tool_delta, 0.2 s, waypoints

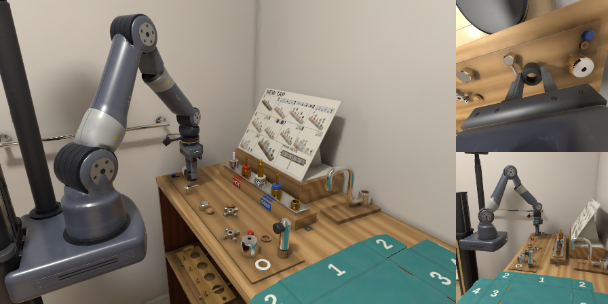R -143 443 998, 0 100 0, -49 0 87, 37. Base. Camera 510, 0 34 94, 100 1 0

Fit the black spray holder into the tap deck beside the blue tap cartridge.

R475457485500500500463 B500500500
